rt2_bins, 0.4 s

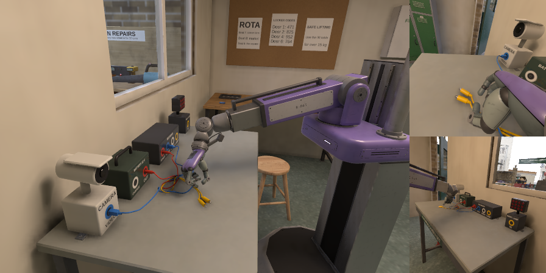R 642 155 37, -26 37 -89, 81 59 0, 5, tips 17 31 104, 18 65 105, 6 37 87, -8 32 78, -18 32 70. Base. Camera 733 864 514, -13 -92 -37, -99 13 3

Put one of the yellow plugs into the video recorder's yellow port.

0 119 140 101 128 128 128 242 128 128 128 128 128 128 128 128 128 128 128 128 128 128 128 128 128 128
